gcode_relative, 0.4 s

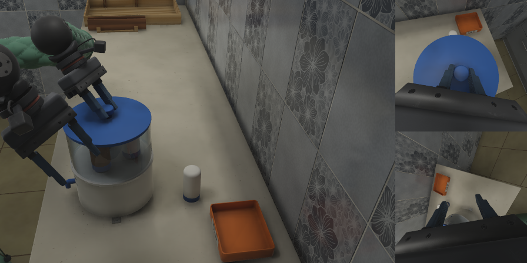R 634 -436 323, 50 -18 -85, -81 -44 -39, 66. L 697 -185 271, 48 -33 -81, -57 -82 0, 33. Base. Camera 701 -983 769, 22 78 -58, 97 -25 3

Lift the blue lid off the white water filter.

T2 G91 G1 X0.3 Y0.7 Z4.3 A0.0 B-0.2 C0.0 S0.5
